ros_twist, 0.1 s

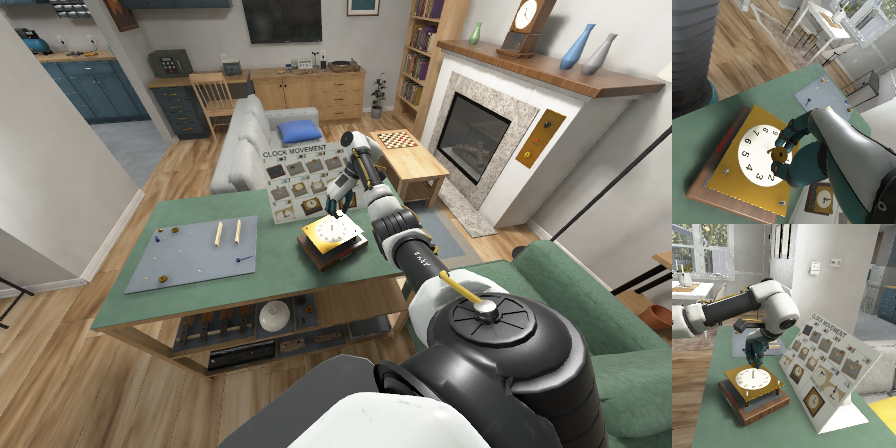R 515 -396 163, 0 0 -100, 6 100 0, 17, tips 15 31 125, 24 63 125, 7 63 125, -10 43 56, -22 41 51. Base. Head -35 46. Camera 55 -54 698, 57 -40 -72, -58 -81 0

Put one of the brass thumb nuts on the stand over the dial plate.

twist: {linear: {x: -0.008, y: 0.000, z: 0.004}, angular: {x: -0.01, y: -0.03, z: -0.01}}
gripper: {position: 0.002}
thumb: {thumb_x: 0.000, thumb_y: 0.000, thumb_z: 0.000}
index: {index_x: 0.000, index_y: 0.000, index_z: 0.000}
middle: {middle_x: 0.000, middle_y: 0.000, middle_z: 0.000}
ring: {ring_x: 0.000, ring_y: 0.000, ring_z: 0.000}
little: {little_x: 0.000, little_y: 0.000, little_z: 0.000}
cmd_vel: {linear: {x: -0.068, y: -0.010}, angular: {z: -0.24}}
head: {pan: 0.00, tilt: 0.00}
